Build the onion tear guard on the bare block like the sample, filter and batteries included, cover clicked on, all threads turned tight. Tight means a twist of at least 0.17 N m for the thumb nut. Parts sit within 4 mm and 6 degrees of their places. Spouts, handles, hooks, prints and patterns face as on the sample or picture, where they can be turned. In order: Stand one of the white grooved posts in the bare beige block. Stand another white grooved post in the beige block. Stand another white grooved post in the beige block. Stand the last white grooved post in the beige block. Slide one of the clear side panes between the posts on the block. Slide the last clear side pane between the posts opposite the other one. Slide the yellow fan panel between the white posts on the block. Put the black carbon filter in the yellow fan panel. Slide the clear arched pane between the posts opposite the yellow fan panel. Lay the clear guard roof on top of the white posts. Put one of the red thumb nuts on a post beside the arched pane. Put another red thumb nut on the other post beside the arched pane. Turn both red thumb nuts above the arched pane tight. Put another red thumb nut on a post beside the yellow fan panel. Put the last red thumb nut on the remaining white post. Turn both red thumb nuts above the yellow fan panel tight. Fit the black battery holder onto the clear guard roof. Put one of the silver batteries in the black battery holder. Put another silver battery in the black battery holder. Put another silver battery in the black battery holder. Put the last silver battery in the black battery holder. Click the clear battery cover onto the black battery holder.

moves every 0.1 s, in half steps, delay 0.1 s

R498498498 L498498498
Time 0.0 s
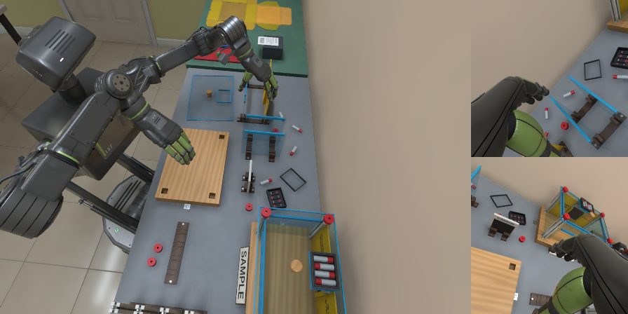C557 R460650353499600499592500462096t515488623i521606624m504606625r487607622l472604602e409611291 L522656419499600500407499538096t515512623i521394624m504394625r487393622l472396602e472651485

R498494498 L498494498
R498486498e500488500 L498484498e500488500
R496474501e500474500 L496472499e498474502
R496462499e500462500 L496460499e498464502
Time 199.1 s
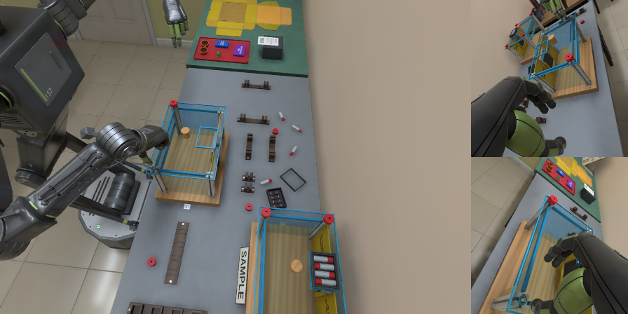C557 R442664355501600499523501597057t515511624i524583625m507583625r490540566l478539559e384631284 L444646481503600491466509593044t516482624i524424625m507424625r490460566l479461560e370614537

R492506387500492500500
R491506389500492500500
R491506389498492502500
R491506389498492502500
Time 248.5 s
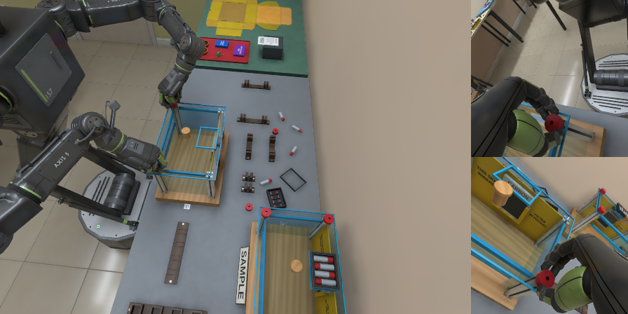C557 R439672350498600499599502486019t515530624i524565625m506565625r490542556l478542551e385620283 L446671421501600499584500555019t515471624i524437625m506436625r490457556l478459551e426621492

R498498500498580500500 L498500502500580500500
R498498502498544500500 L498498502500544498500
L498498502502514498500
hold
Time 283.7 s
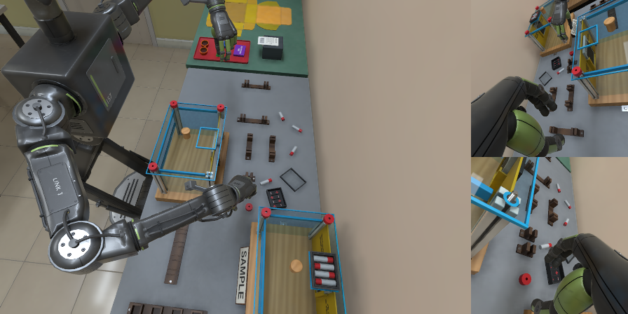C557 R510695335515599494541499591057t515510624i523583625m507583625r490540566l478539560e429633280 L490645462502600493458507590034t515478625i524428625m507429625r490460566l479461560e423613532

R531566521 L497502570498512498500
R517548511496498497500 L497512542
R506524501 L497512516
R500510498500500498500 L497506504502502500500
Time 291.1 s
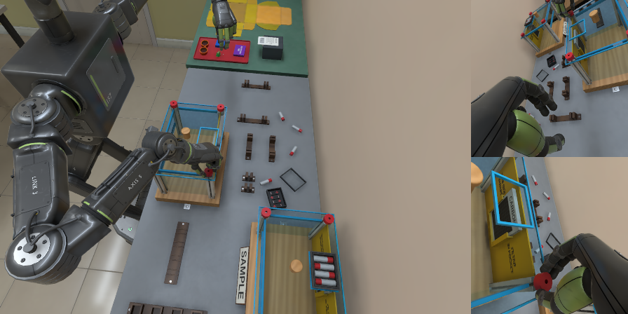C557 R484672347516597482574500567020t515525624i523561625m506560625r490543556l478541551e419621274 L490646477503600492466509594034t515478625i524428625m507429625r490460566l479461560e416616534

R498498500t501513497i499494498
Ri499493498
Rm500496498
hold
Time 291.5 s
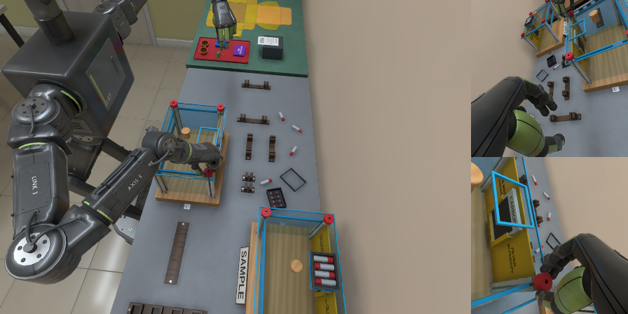C557 R484672347516597482574500567020t514525624i523561625m506560624r490543556l478541551e419621274 L490646477503600492466509594034t515478625i524428625m507429625r490460566l479461560e416616534

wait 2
Rt501509498i499495499m500497499
Rt500503500i500499500m500499500
R498498500t500499500i500501500m500501500
Rt500497500i500503500m500503500
R498498498t500495500i500507500m500507500
Rt501495500i500509500m500509501r500500503l501498503
Rt501499500r500498506l500498505
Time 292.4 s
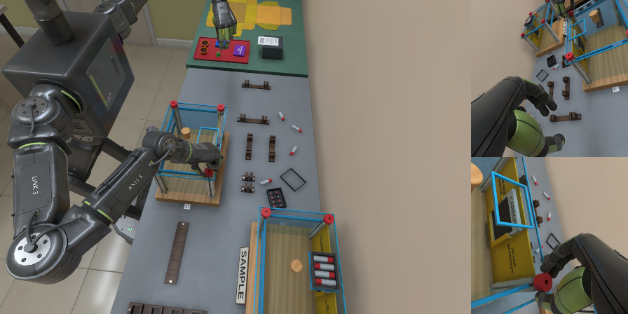C557 R484671347515597482574500567025t514523624i524563626m506563624r490543556l478541551e419621274 L490646477503600492466509594034t515478625i524428625m507429625r490460566l479461560e416616534

Rt501502500r500496505l500499504
Rr500498505l500500502
R498496500r500501503l501500502
Rt500501500r500501503
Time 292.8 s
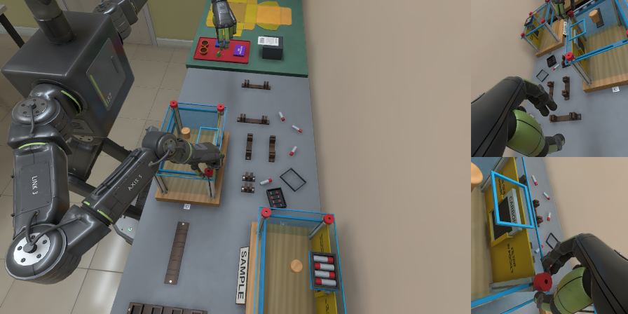C557 R484671347516597482574500567035t515521624i524571626m506571625r490540562l478540556e419621274 L490646478503600492466509594034t515478625i524428625m507429625r490460566l479461560e416616534

R498494500r500500502l500500502
Rl500500502
Rr500499501
hold
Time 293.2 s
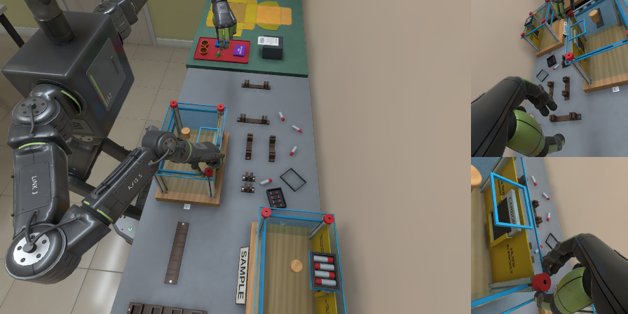C557 R484671347516597482574500567034t515522624i524572626m506571625r490541565l478539558e419621274 L490646478503600492466509594034t515478625i524428625m507429625r490460566l479461560e416616534

Rl501500501
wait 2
R498494498t500499500i500501500m501502500 L498498498500498500500t500501500m500499500
R498478500t500498500i500502500m501503500 L498500489500492500500t500502500i500499500m500498500
R498464500m500502500 L497502479500484500500
R496470499500496500500 L497504467502474500500
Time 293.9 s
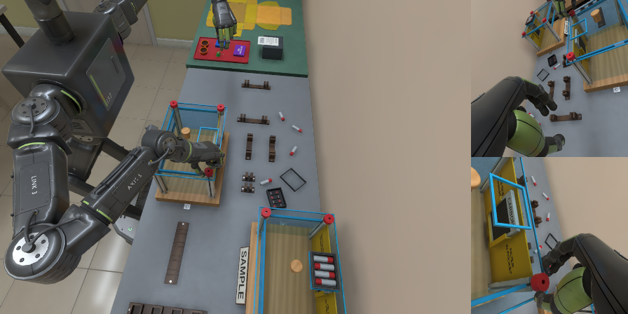C557 R484670347516597482574500567035t515522624i524572626m506572625r490540566l479539559e419621274 L490646477503600492465509593035t515478625i524428625m507428625r490460566l479461560e416616534

R496484497500490502500 L499506457502468502500
R498496498497478504500 L499508453500464502500
R498498498497468504500 L498508451500462502500
R498498498499464504500 L498508451500462502500
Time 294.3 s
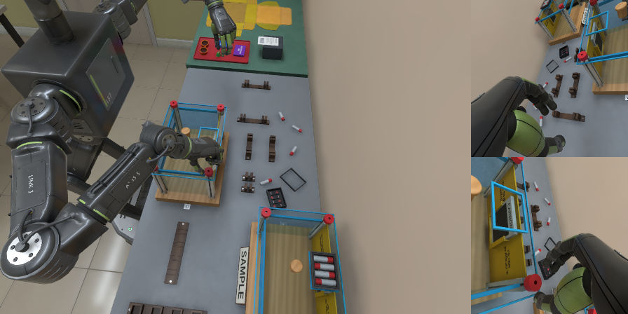C557 R484665347516597483568502573038t515520624i524573626m506573625r490540566l479539559e419619273 L490648469503600493444507583038t515480625i524427625m507427625r490460566l479461560e416616534

R498498498499462504500 L497506453502464502500
R498500498499462504500 L497506453502462502500
R498500498499462504500 L497508453500462500500
R498500498499462504500 L499508453500462500500
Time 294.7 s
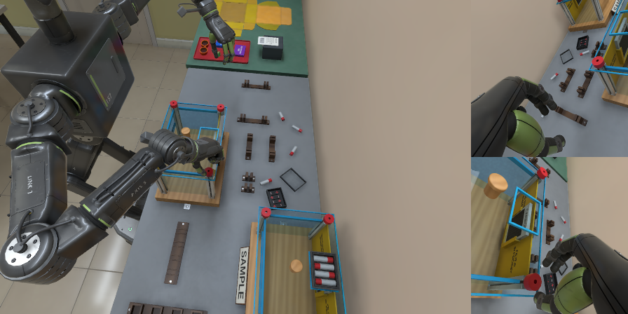C557 R484665347516598487545504589038t515520624i524573626m506573625r490540566l479539559e418619273 L490651459503600495423505564038t515480625i524427625m507427625r490460566l479461560e421615533

R498500500499460506500 L499508453500462502500
R498500500497460506500 L499508453500462502500
R498500498497462504500 L499508455500462502500e564480470
R498498498499462504500 L497508455500462502500
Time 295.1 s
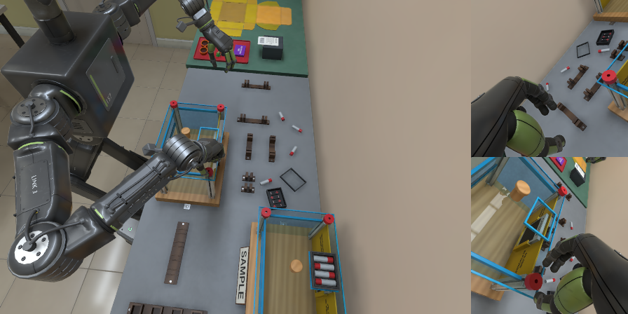C557 R484666347516598491518506598038t515520624i524573626m506573625r490540566l479539559e421620275 L490653449503600496409504541038t515480625i524427625m507427625r490460566l479461560e432613529

R496498497499462504500e524496512 L497506453502462502500
R496500499497460506500 L499508453502462502500
R498500500497460506500 L499508453500462502500
R500500500499462504500 L499508455500464502500
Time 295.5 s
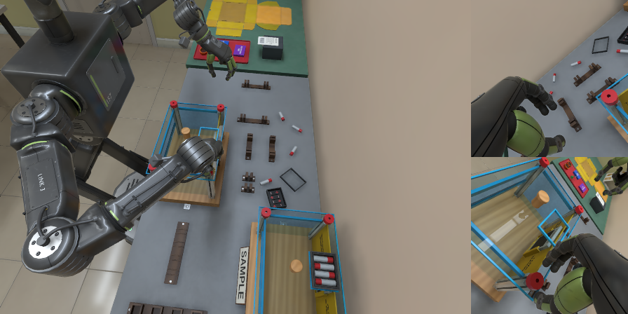C557 R483666347514599495489507599038t515520624i524573626m506573625r490540566l479539559e426620277 L491655439502600498401502514038t515480625i524427625m507427625r490460566l479461560e448609519

R498498500499462504500 L499508455500464502500
R498498500497462504500 L497508453502462502500
R498500500497462506500 L497508453502462500500e561484412
R498500500497462506500 L497512455500464500500e550488415
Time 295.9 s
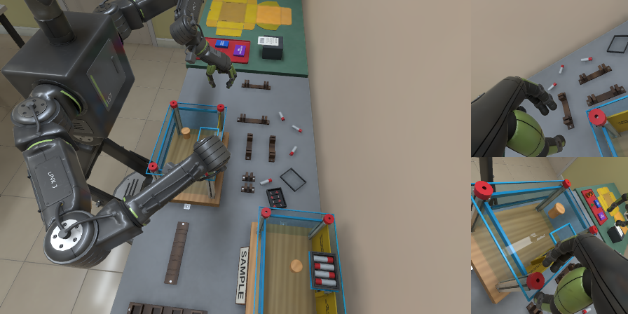C557 R484666347512599498461507592038t515520624i524573626m506573625r490540566l479539559e433621281 L491657429501600499401501486038t515480625i524427625m507427625r490460566l479461560e463606503

R498498502499462504500 L499516457500464502500e541488417
R498498502499462504500 L498522461500466502500e533484420
R498500502497462506500 L499524469502468502500e525482433
R498500502497462506500 L499526480500476502500e514482448
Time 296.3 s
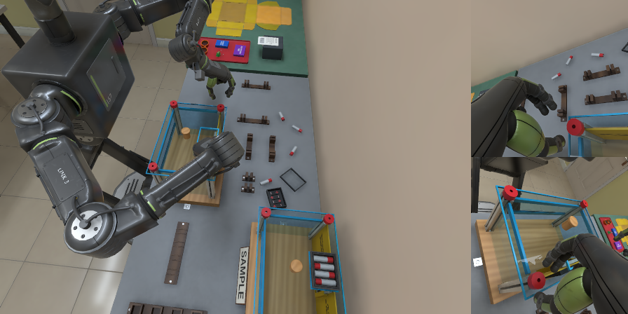C557 R483666347509600500439505579038t515520624i524573626m506573625r490540566l479539559e439621285 L491660421500600500407500464038t515480625i524427625m507427625r490460566l479461560e472603486

R500498502497462504500 L498526489500486500500e507484467
R500500502497462504500 L496516497500494500500e503490484
R500498502497462504500 L498502502
R498498502497462506500
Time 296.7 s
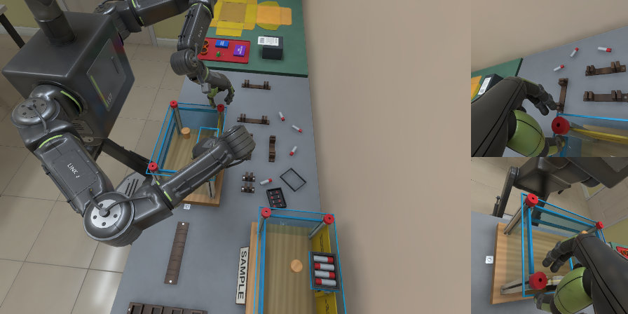C557 R484666347505600501417503555038t515520624i524573626m506573625r490540566l479539559e445621291 L491666416500600500414500450038t515480625i524427625m507427625r490460566l479461560e474600477

R498500502497462506500e526486528
R497500504499464504500e524474526
R498498502499468504500e521476522
R498498502497476504500e515482521
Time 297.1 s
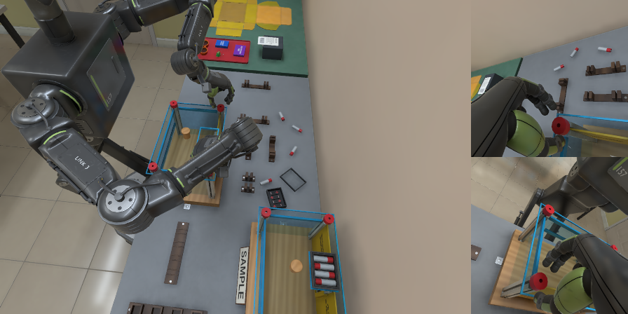C557 R484667347501600501405500530038t515520624i524573626m506573625r490540566l479539559e451619297 L491666417500600500414500450038t515480625i524427625m507427625r490460566l479461560e474600477

R500498502498484502500
R498500502
hold
hold
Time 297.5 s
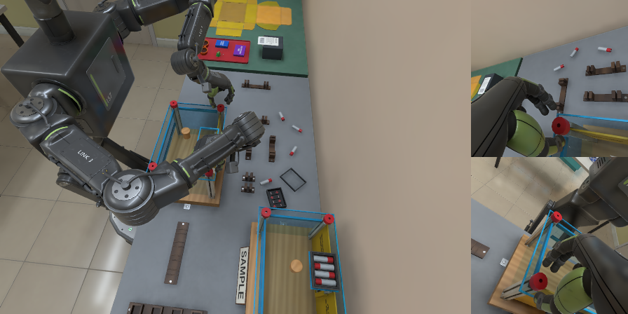C557 R484667347498600499402499518038t515520624i524573626m506573625r490540566l479539559e453616300 L491666417500600500414500450038t515480625i524427625m507427625r490460566l479461560e474599477

hold
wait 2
R497498504 L497498504
hold
hold
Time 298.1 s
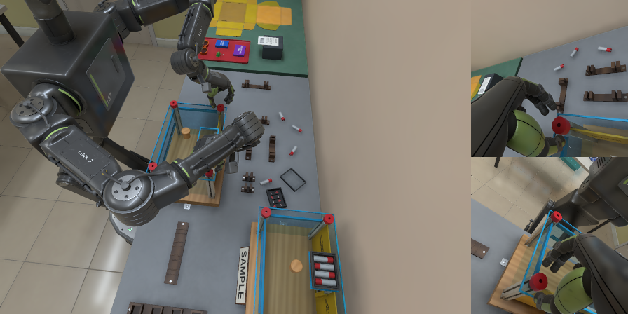C557 R483667347499600499402499518038t515520624i524573626m506573625r490540566l479539559e453616299 L491666417500600500414500450038t515480625i524427625m507427625r490460566l479461560e474599478

hold
R498510502t500501500i500499500m500499500e500492502 L498510502t500498500i500501500
R496522501t500506499i500497499m500497499l500500499e502494502 L498522502t500493499i499503500m499502500l500500499
R494522501t500501500i500499500m500499500l500499500e502498502 L498524502t500497500i500502500m500503500l501500500
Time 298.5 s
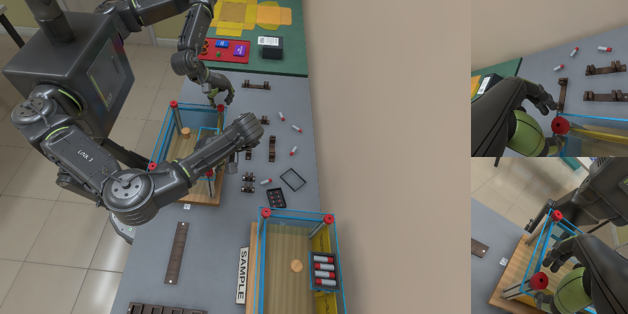C557 R483669347499600499402499518037t515521624i524573626m506573625r490540566l479539559e453616300 L491668417500600500414500450036t515479625i524428625m507427625r490460566l479461560e474600478

R495516503t500505499i500497499m500497499e502498502 L500516500t500494499i500503500
Rt500498500i500501500m500501500l500500501e502502502 Lt500501500i500501500m500501500
R498500502t500504500i500498500m500498500l500500499 Li500499500
Rt501509498i500496499m500496499r500500497l501500498 Lt500503500i500499500
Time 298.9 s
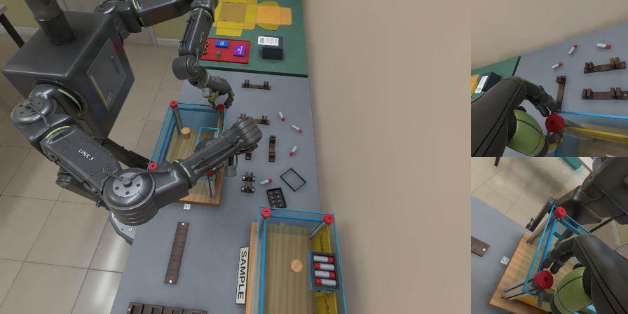C557 R483672347499600499402499518032t515524624i524571625m506571625r490540566l479539560e453615300 L491671417500600500414500450030t515475624i524431625m506430625r490460566l479461560e475602477

Rt501513497i499494499m500494498l501500497 Lt500501500
Rt500497501i500501501m500501501r500500501l500500501
Rr500500502
R496498501m500498501 L496498501t500495500i500505500m500505500
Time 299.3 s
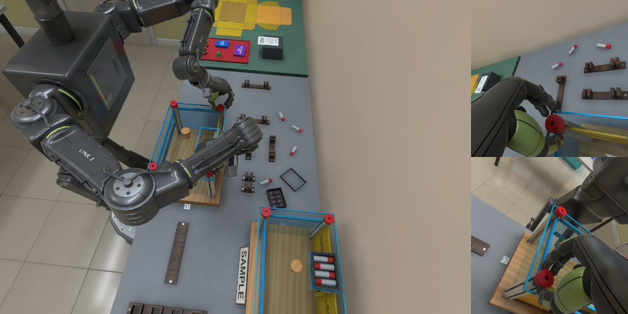C557 R483672347499600499402499518028t515526624i523569625m506568625r490540565l479539558e453615300 L491671417500600500414500450032t515477624i524430625m506430625r490460566l479461560e475602477

R500498498500502500500t500499500m500495500 L496498501500504500500
R502498498500524500500m500495500 L498500502500526500500i500506500m500505500
R502498500500560500500m500495500 L500500502500562500500t500501500i500506500m500505500
R500498502500586498500m500495500 L500498502500586500500i500506500m500505500
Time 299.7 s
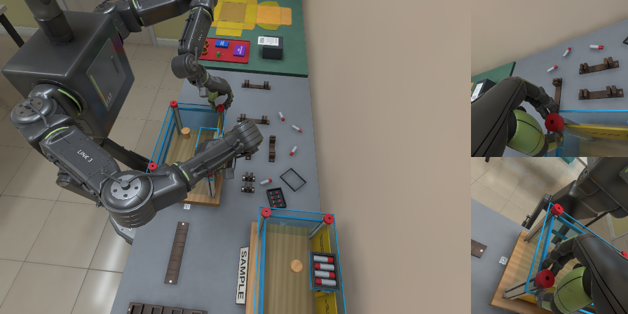C557 R483672347499600499405499530029t515524624i524570626m506565626r490540566l478539559e452616299 L491671417499600500407500462023t515473624i524435626m506435625r490460566l479461560e474602479

R498498502500594498500t500507499i500496499m500497499 L498498502500594500500i500500499m500505500
R498498502500594500500t501515497i499492498m500495497r500501498l501501498 L496498501500598500500m500505500
R498498502500594500500t502521494i499489497m500493496r500500497 L496500501498598500500t500494499i499506499m500502499
R498498502500594500500t502517495m500491496r500500497l501500497 L496498501498596500500t501486497i499510498m500505497r500499498l500500498
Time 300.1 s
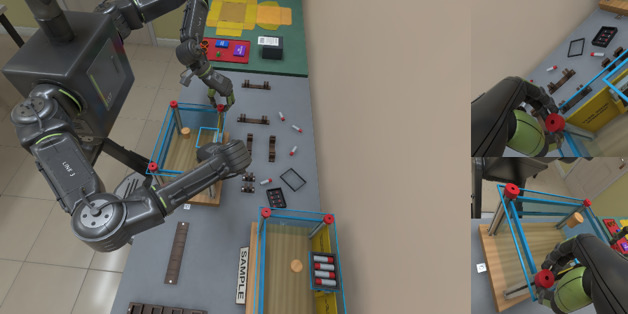C557 R484672347499600499438500579022t515527624i523566625m506562625r490540565l479539559e442618288 L491671417499600501402499521023t515475624i524435625m506439626r490460566l479461560e466603496

R496496501500594500500t502517495i499492498m499491496r500500497l500500498 L496498501500592500500t502480495i498513497m499508496r500500497
R496496501500594500500r500500497l500500498 L496498501500586500500i498513496m499509496r500500497l501500497
R498498502500592498500r500500497l500500498 L496498501498576500500i497514496r500500497
R498498502500592498500t502518495r500500497l501501498 L496498501498570502500r500500497l501500498
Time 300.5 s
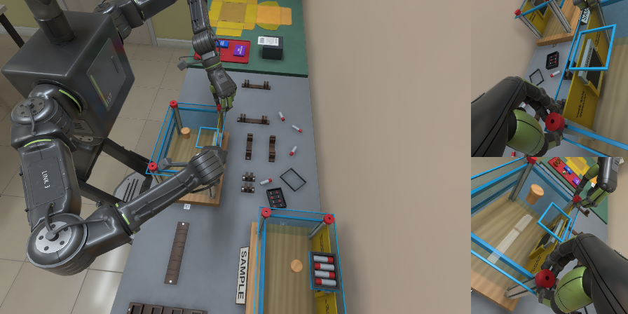C557 R484673347499600499512502599019t515528624i523565624m505561624r490540561l479540555e427618277 L491671417500600502443499582019t515472624i525436626m505440625r490460563l479461557e459604507

R497498504500590500500 L498498502500572502500t502482494r500500497l500500498
R497498504500586500500r500501498l500501498 L498500502500576500500i498514495r500500497l500500498
R497498504500580500500 L496500501500584500500
R497498504500576500500 L495500503500590502500r500499497l500499498
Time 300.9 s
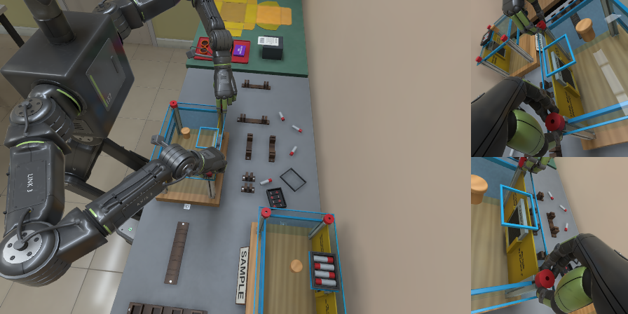C557 R484673346499600498564502576019t515528624i523564624m505561624r490540559l479541553e418616273 L491671416501600501486499599018t515472624i524436626m505440625r490460560l479461555e459607507

R499498504498578500500m501492497r499501498l500501498 L497498504500594502500
R499498504498584500500 L497498504500598500500
R499498504500588500500 L497498504500598500500t504483495r500499499l500499498
R499498504500592500500r500502499 L497498504500596500500t503486496i498512496m501506497
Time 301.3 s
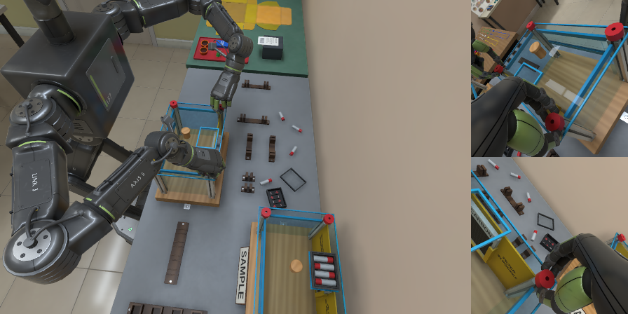C557 R484673346498600499598502520020t514528624i523564624m507561625r490541556l478542551e421617274 L491671416501600500559499581018t514472624i524437626m505440625r490459557l479460552e467615498

R499498504498596500500 L497500504500596500500t503488497i498511497m501504498r500499499l500499499
R499498504498596500500 L499500504500596500500r499499499
R499498504498592500500 L499498506500594500500r499498499
R500498502498562500500 L499498506500564500500t503486496i498513496m500506498
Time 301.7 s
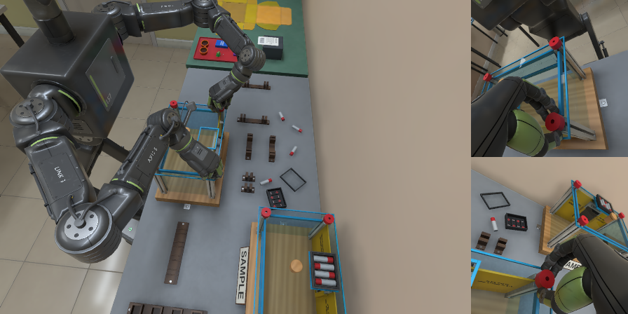C557 R484673346499600500588501453020t514528624i523564624m507561625r490543556l478542551e436619283 L491671416500600499597500522019t515472624i524437626m506439625r490458556l478458551e475618482

R499496504496528501500 L499498506500526500500t503484495m499507497
Lt503482495i497515495m499508497
hold
Rt504515496i499494499m499492497 Lt504485496i497512496m500507497e502492498
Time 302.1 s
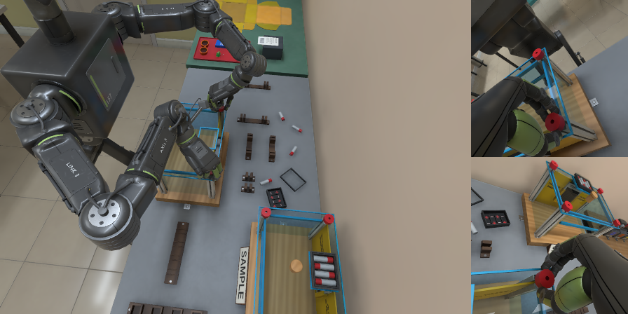C557 R484672346499600499577500436020t514528624i523565625m507562625r490543555l478542551e444620289 L490671416499600498600501502019t514472624i524437626m506439625r490457556l478458551e476619475

R499496506498498500500t502506499i500497500m500497499e504492503 L501498506502498498500t502494499i499505499m500503499
R497496508498496502500t499499500i500501500m500501500 L503498509504494499500t500501500i501499500m500499500
R496496510500492502500t499497500i500502500m500503500 L502498511504490499500t500502500i501497500m500497500
R499498508500486502500t499495500i500503500m500503500 L502500511502486498500t501504500i501496500m500496500
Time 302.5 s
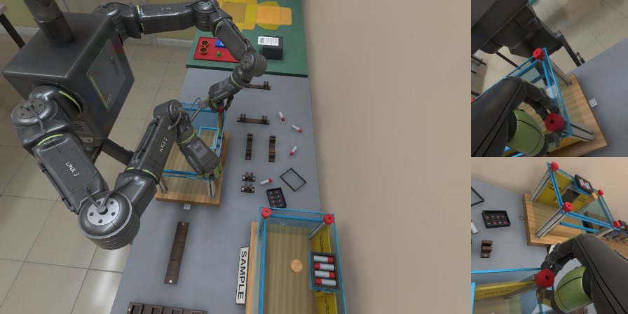C557 R483672346499600498578500438023t514528624i524567625m507564626r490543555l478542551e444619289 L491671416500600500600500504022t513473624i525435626m505437626r490457556l478458551e477618475

R499498506498458502500t500496500i500502499 L501500508500458498500t501505500i499493499m500493499r500502504l500501503
R498498502498424502500t500498500 L497498506500422498500t501502500i499495499m501494499r500501503e482500560
R496498501500404500500i500499500m501500499 L495498503500400500500i499498499r500502507l501502506
R494498499502400498500 L496496501500394500500m501499500r500500504l501501503e464496587
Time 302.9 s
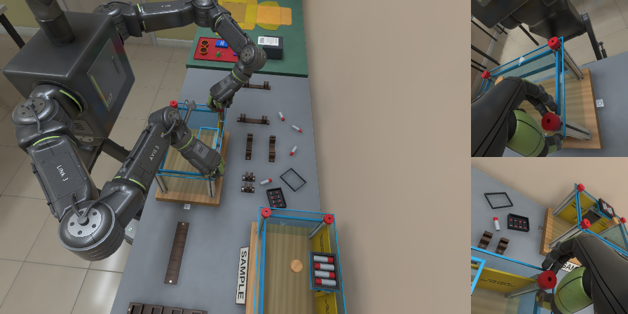C557 R484672347498600498593501464029t514524624i524569624m506567626r490543555l478542551e437618284 L491671417500600501595499532032t514477624i524429625m506430625r490458559l478459553e475618482

R496498499502402500500 L496498501498396500500m500501500r500500504l500500503
R498496500500404500500m500499499e457498479 L498496502498398500500r500500502l500500502e455486578
R500496502502410498500 L497498504498400500500r500500502
R500496500502418498500m500499500 L499498504498404500500
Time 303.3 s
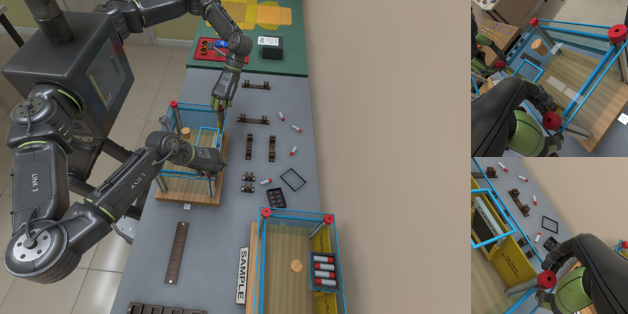C557 R483673347498600497590503543029t514524624i524568625m507567625r490543555l478542551e421618274 L491671417499600502538498592032t515477624i524430625m506429625r490459564l478460558e466616499

R500496498502424498500m500499500e494486499 L498496502498410500500r500501501l501500501e465468541
R500498500500424498500 L496496499498418500500m500501500
R500498500500424498500m500503501r500499502l500499501 L496496499498424500500i500501500r500501501
R498500500500418500500t501500500i500501500m499503501 L498498500498430500500e491484507
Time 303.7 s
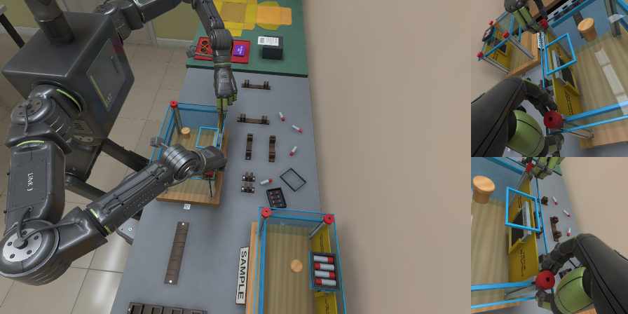C557 R484672347500600499553501585028t514524624i524568625m507566625r490543556l478542551e418616273 L491671418499600501476499597032t515477624i524429625m506430625r490460565l479461559e459610508

R498498502500410500500r500498506l501498505 L498498500500430500500e500510502
R497498504500406500500i500502500r500499504l501499504e559520534 L498498502500422500500e507530497
R498498502500404500500m500501500 L500498502500414500500
R498498502500402500500r500500502l500500502 L498498500500406500500
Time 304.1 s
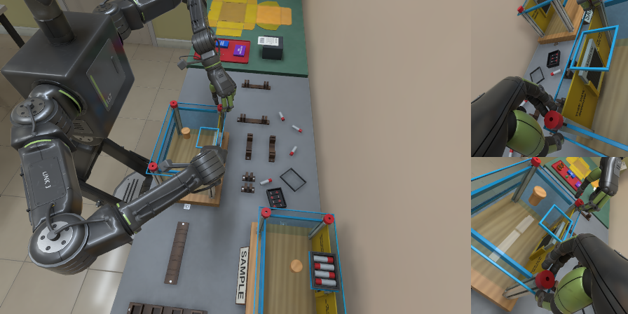C557 R484672347500600499499501600030t515524624i524569625m506569625r490541561l479540555e428619278 L491671418498600501434498576032t515477624i524430625m506430625r490460566l479461559e458611509

R500496502500400500500e576504557 L498496498500400498500
R500498502500400500500r500500502l500500502 L500496498500398498500
R498498502500398500500r500500502l500500502e569496562 L498498500500396500500e555492408
R498500502498398500500r500500502 L498500500500396500500
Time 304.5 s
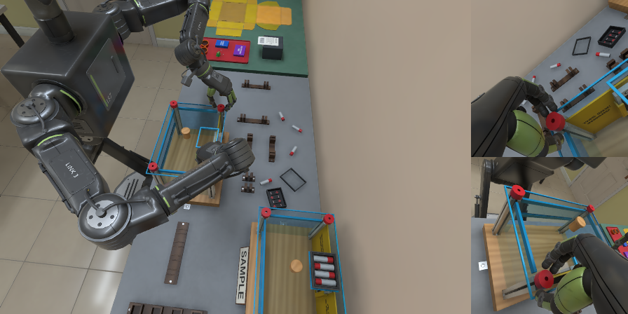C557 R484672347499600500432499574031t515524624i524570625m506570625r490541563l478540557e443621289 L491671417499600500401499514031t515477624i524430625m506430625r490460566l479461559e467613498

R498498502498404498500r500500502e551478559 L498498500502402500500e538478401
R498496502498436500500l501500501 L496498499502434500500
Rr500499501
R496498499500496500500r500499501
